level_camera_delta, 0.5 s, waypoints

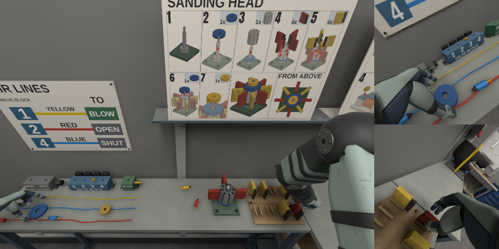R 414 586 329, -1 99 16, 100 1 -1, 24, tips 13 21 105, 20 57 106, 5 58 105, -8 34 55. L -587 621 330, 41 91 1, 0 1 -100, 50, tips 12 3 105, 13 -82 106, 5 -36 62, -8 -33 55. Base. Head 0 35. Camera 653, 0 57 82, 100 0 0

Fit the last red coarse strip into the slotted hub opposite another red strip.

R500509501500499500499t500502500i500499500m500500500r500500500 L500500500t501500500i500499500m500500499r500500500 B501500499 E496502
